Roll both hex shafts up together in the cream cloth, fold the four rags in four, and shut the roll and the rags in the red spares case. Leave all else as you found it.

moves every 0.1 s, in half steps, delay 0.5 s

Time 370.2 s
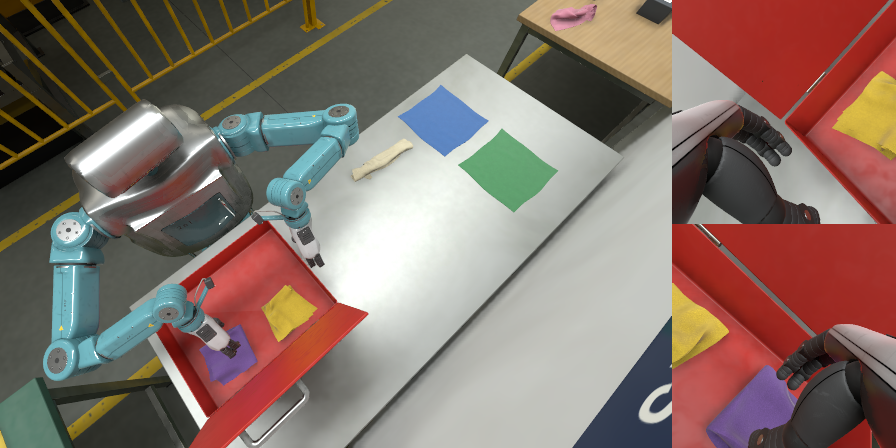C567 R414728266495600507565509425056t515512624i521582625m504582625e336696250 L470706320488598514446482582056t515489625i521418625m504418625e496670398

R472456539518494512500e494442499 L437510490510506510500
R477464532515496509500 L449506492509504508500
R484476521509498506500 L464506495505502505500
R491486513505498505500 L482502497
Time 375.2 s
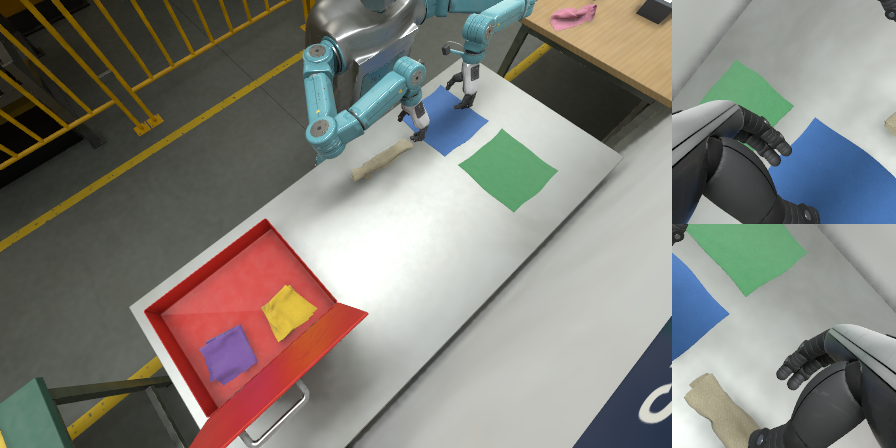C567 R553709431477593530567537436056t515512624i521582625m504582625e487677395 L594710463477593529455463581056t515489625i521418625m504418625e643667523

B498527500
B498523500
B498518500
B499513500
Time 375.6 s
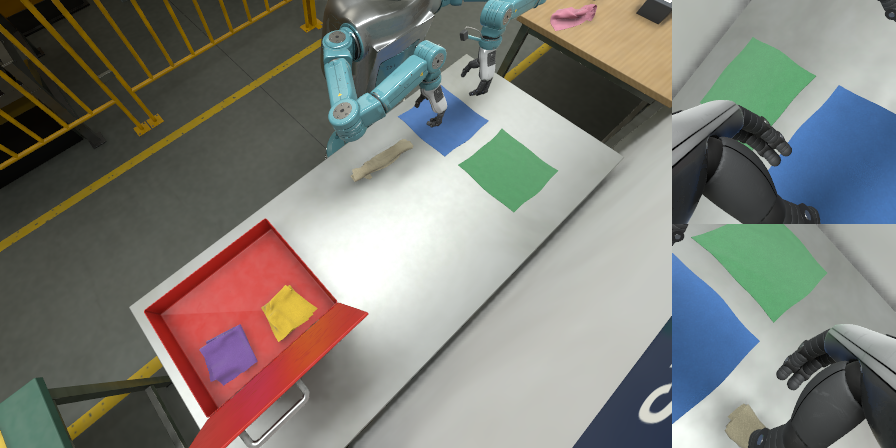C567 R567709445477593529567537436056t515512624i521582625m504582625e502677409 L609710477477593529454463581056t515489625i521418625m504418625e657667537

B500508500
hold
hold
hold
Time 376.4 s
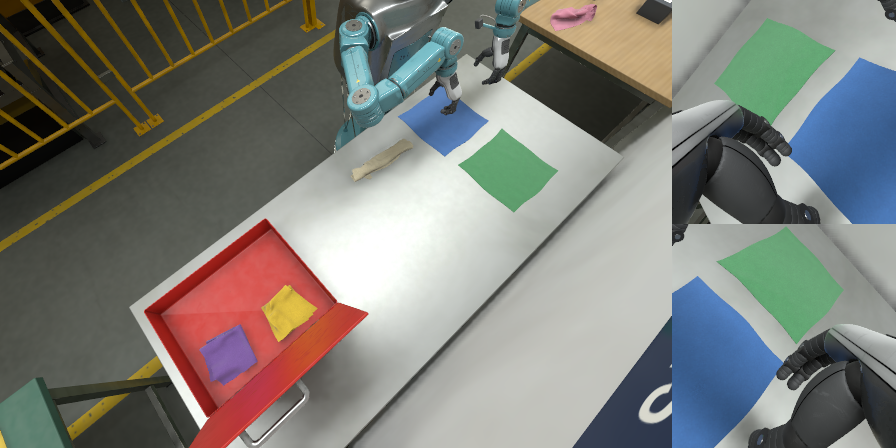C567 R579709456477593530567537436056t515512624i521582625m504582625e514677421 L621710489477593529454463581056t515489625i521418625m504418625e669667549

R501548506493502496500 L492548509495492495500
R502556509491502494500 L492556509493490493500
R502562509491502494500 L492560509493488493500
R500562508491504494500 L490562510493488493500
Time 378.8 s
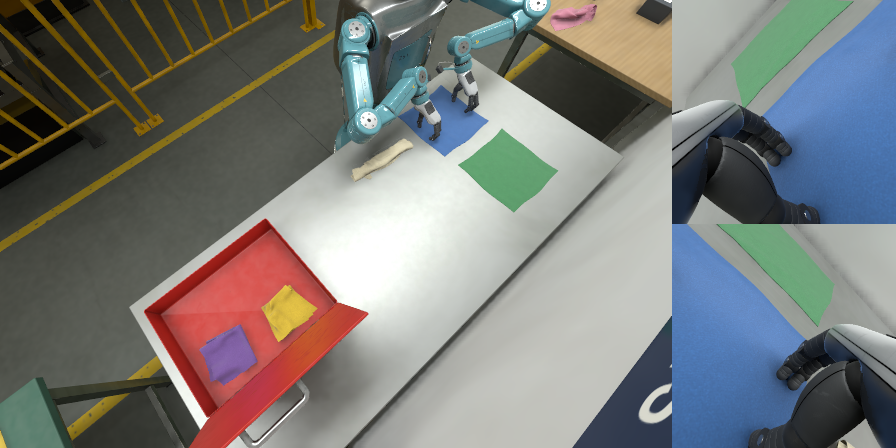C567 R578753460500600500565500424055t515512624i521582625m504582625e514702424 L617753493500600500435500576056t515489625i521418625m504418625e666692541

Ri500495500m500496500 Lt500495500i500505500m500505500
Rt500504500i500495500m500496500 Lt500496500i500505500m500505500
Rt500504500m500496500 Li500505500
Rt500504500i500495500m500496500 Lt500496500i500505500m500504500
R498506500t500504500i500496500m500496500 Li500505500m500504500
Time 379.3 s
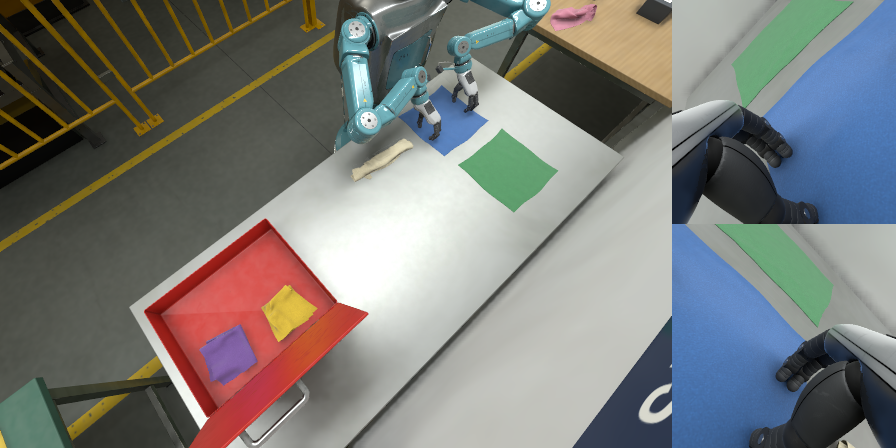C567 R579753460500600500565500424050t515514624i521579625m504579625e514702424 L617753493500600500435500576049t515485624i521421625m504421625e666692541

Rt500505500i500496500m500496500 Lt500496500i500505500m500504500
Ri500496500m500496500 Lt500496500i500505500m500504500
Rt500505500i500496500m500496500 Lt500496500i500505500m500504501
Rt500505500i500496500m500496500 Lt500496500i500505500m500504501
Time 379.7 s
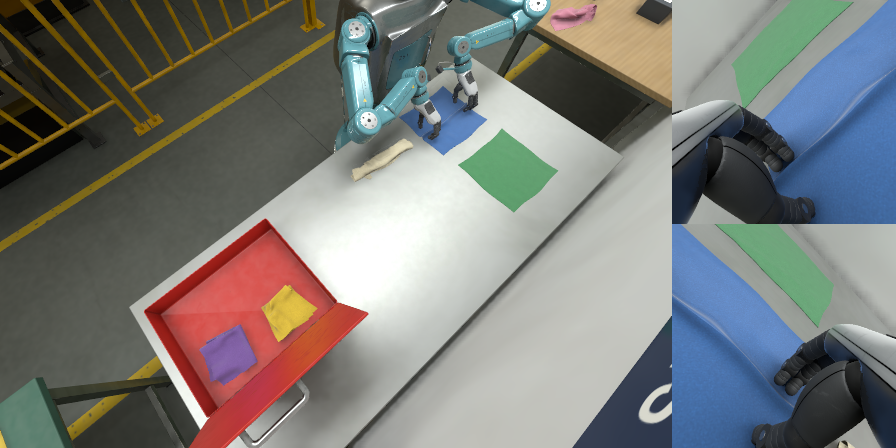C567 R579753460500600500565500424042t515517624i521574625m504574625e514702424 L617753492500600500435500576040t515481624i521426625m504427625e666692541

Rt500505500i500496500m500496500 Lt500496500i500505500m500504500
Rt500505500i500496500m500496500 Lt500495500i500505500m500505500
Rt501505500i500496500m500496500 Lt500495500i500505500m500505500
Rt501505500i500496500m500496500 Lt500495500i500505500m500505500
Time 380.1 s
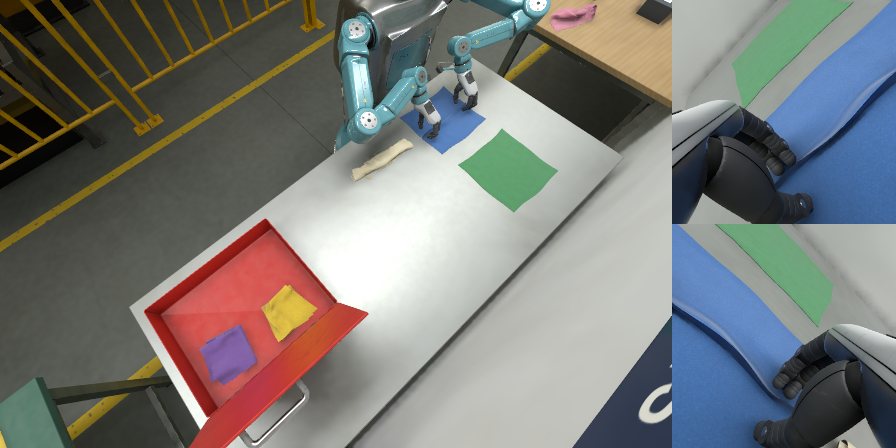C567 R578753460500600500565500424034t515520624i521569625m504569625e514702424 L617753492500600500435500576030t515477624i521432625m504432625e666692541

Rt500505500i500496500m500496500 Lt500495500i500506500m500505500
Rt500505500i500496500m500496500 Lt500494500i500506500m500505500
Rt500505500i500496500m500496500 Lt500494500i500507500m500505500
Rt500506500i500496500m500496500 Lt500494500i500506500m500505500
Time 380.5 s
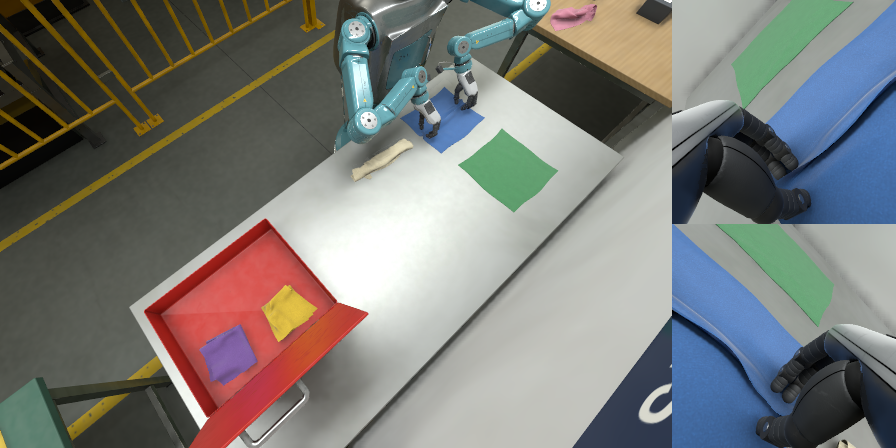C567 R578753460500600500565500424024t515525624i521564625m504564625e513702424 L617753492500600500435500576020t515472625i521437626m504437625e666692541

Rt500506500i500496500m500496500 Lt500493499i500507499m500505500
Rt500506500i500496500m500496500 Lt500493499i500507498m500505500
Rt500506500i500495500m500496500 Lt499492499m500506499
Rt500506500i500495500m500495500 Lt499498500m500506500
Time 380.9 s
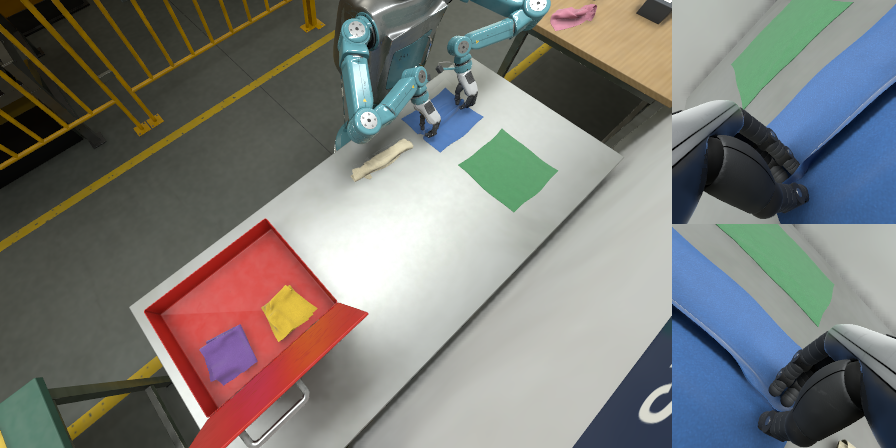C567 R578753460500600500565500424015t515530625i521559625m504559625e513702424 L616753492500600500435500576009t515467625i521444626m504443625e666692541

Rt500506500i500495500m500495500 Lt500486496i499509497m500504498
Rt500502499i500494499m500495500 Lt501475490i498517493m501508496
Rt500506498i500496498m500498499 Lt503466484i497523489m501510494
Rt501517494i499489496m501495497 Lt503466484
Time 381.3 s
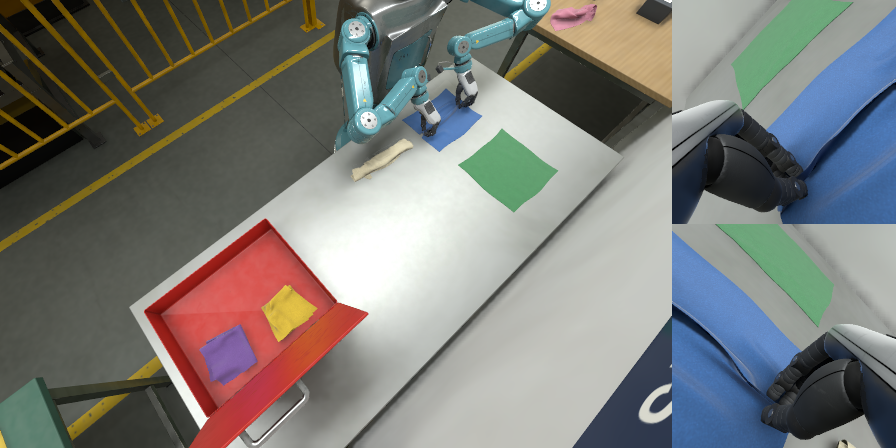C567 R578753460500600500565500424003t515536625i521555625m504554625e514702424 L616753492500600500435500576000t516464625i521449626m504448626e666692541

Rt502529489i498484492m501492495
Rt504536484i498480490m501490494
hold
Ri496480490m501490495
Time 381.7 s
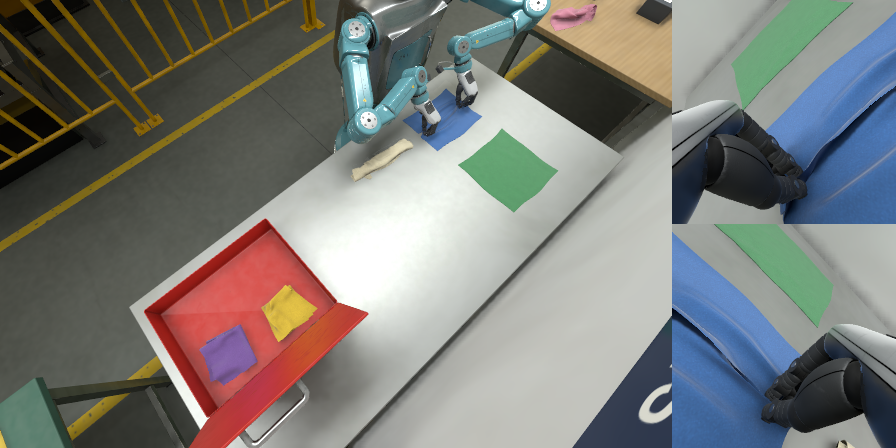C567 R579752460500600500565500424000t515536625i521551626m504550626e514702424 L616753492499600500435500576000t515462625i519449626m504452625e666692541

Li497524488
Ri497478489
hold
hold
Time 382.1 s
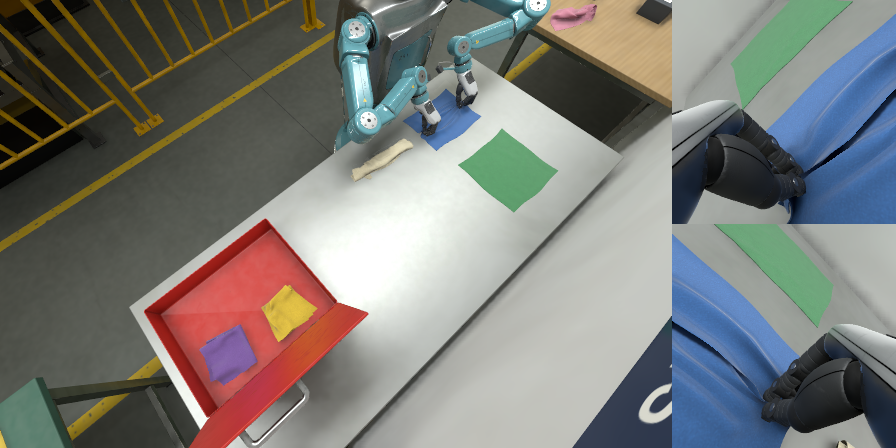C567 R579752460500600500565500424000t516539625i522551626m504550625e514702424 L616753492500600500435500576000t516461625i521449626m502453624e666692541

hold
hold
R498502498502500502500 L502500502
R498496498504500503500 L504494503504500503500
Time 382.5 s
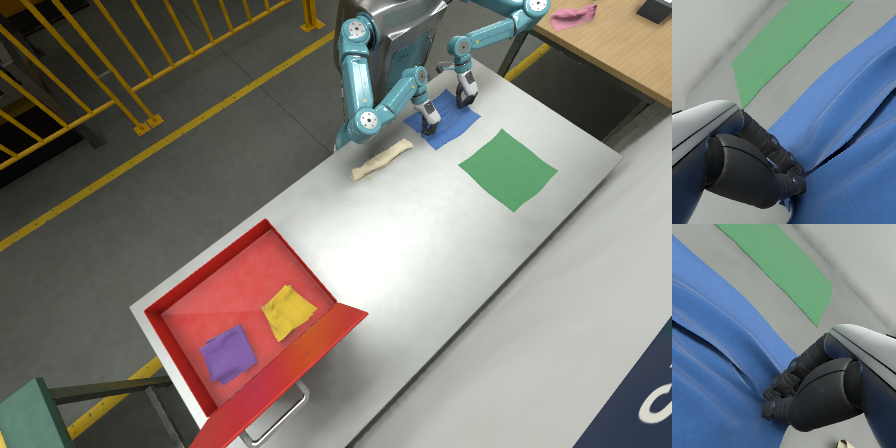C567 R578752460500600500565500424000t516539625i522551626m507550625e514702424 L616753492500600500435500576000t517460625i522448626m502453624e666692541

R499488496505500505500 L504486499505500503500
R501480496507500505500 L502480498507500505500
R503474496509500508500 L502476498509500508500
R505472497511500508500 L505472497511500508500
R503468496512500511500 L505468495512500511500
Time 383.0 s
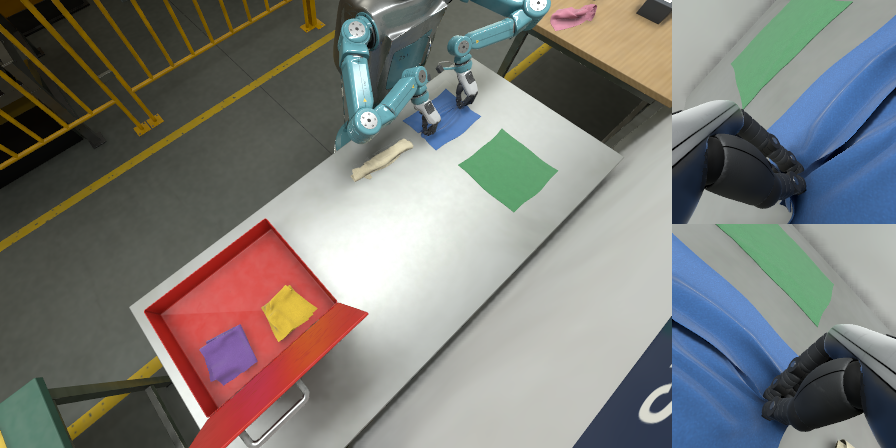C567 R578752460499600501565501424000t516539625i522551626m507550625e514702424 L617753493499600500435499576000t517460625i522447626m503454624e666692541

R501466496514500513500 L503466496514500511500
R500462498514500513500 L500462500514500513500e503468507
R500462500514500511500 L500462502514500513500
R497460504514500511500e507468497 L497460504514500511500
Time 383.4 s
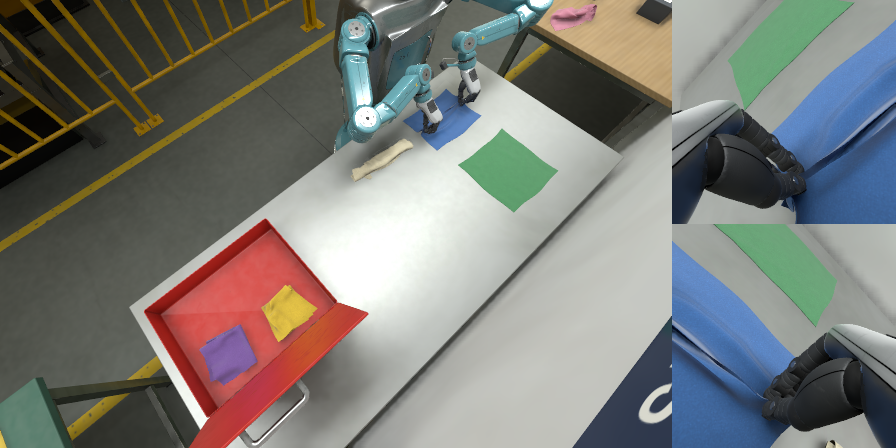C567 R578748459495600506565508424000t516539625i522551626m507550625e513699423 L617748493495600506435492576000t517460625i522447626m503454624e667689543

R495460507512500511500 L495458505512500511500
R494458509510500510500 L492458509512500511500
R492460509510500510500 L492460509511500508500
R492462509511500508500 L492462511509500508500
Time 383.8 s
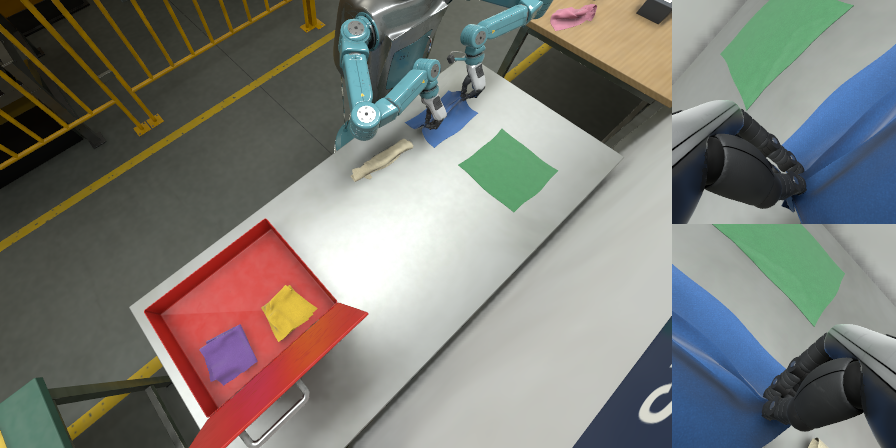C567 R578740459486598516564521426000t516539625i522552626m507550625e514694422 L617740493486598515436479574000t517460625i522447626m503454624e669683544

R490464510509500506500e500466498 L492464511509500508500
R492466511507498505500e500456498 L492468511509500506500
R492468509507500507500e498464498 L492470509507500505500
R492474509507500505500 L492474509505500505500
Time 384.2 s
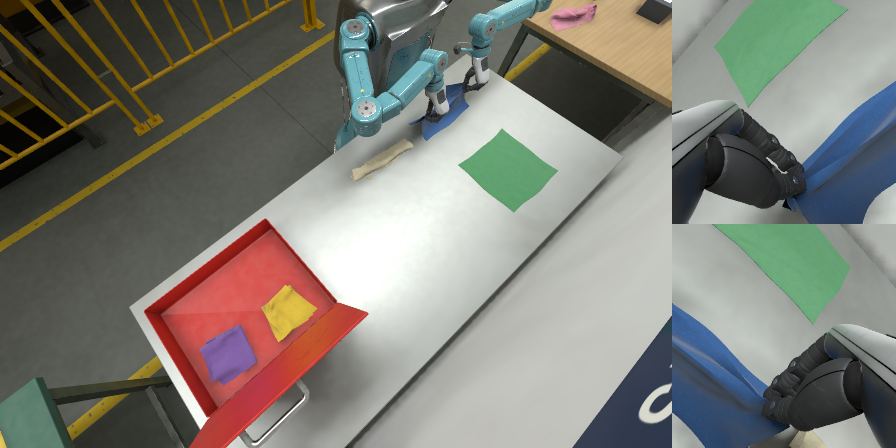C567 R577732461479595524562532428000t516540625i522552626m507550626e515688421 L615732494479595524438468572000t517460625i522447626m503454624e669678545

R495482507505500505500 L495480507505500503500
R497490504 L497490505
hold
L500500500
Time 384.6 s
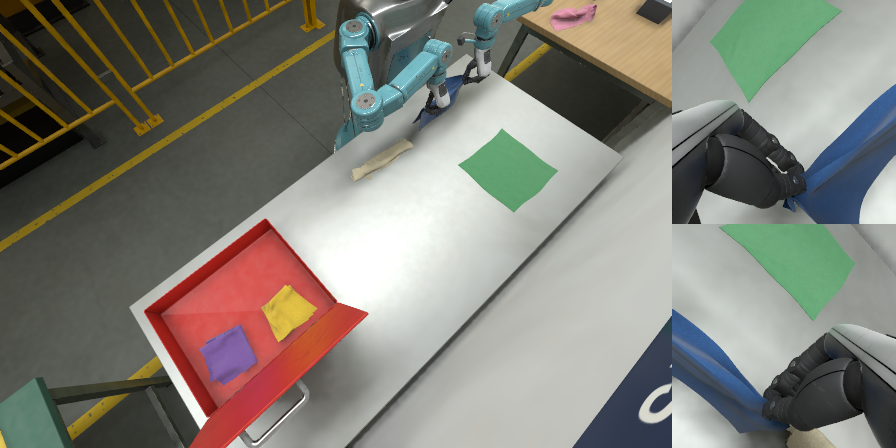C567 R575724463475592529560539430000t516540625i522552626m507550626e515681421 L613724497474592529440461570000t517460625i522447626m503454624e669674545

hold
hold
hold
hold
